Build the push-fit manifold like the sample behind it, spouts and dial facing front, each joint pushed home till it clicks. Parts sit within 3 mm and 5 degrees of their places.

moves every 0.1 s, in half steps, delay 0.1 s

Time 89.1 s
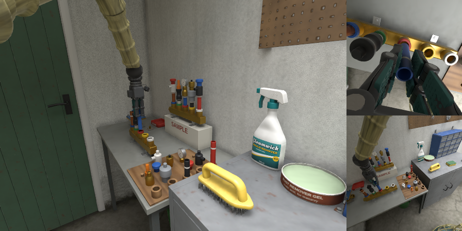C516 R449563490500600500553500415018e446429397

R500526500
R500526500
R500530498
R500536498
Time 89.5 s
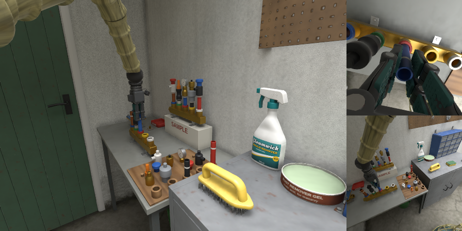C516 R449569490500600500553500415018e446433399

R500542500
R500544500
R500538498
R498540500
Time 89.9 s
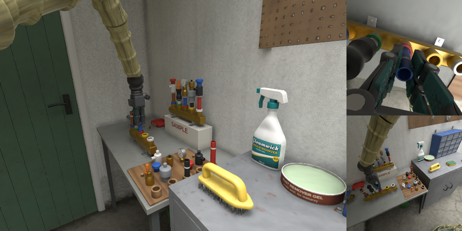C516 R449574490500600500552500415018e446437401

hold
hold
R500518500
R500500500
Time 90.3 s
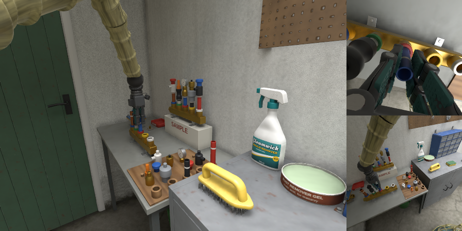C516 R449574490500600500552500415018e446437401

R500496500
hold
R498496500
hold
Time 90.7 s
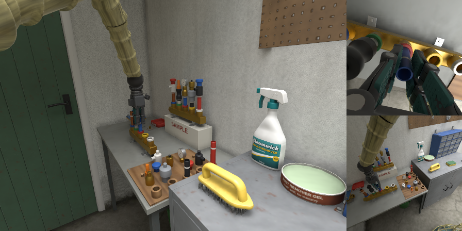C516 R449574490500600500552500415018e446436400

R498496500500500500511
hold
hold
hold
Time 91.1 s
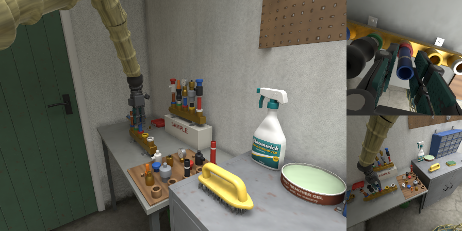C516 R448574490500600500552500415029e446436400

R500496500
R500478498
R501454496
R508428487e510452470
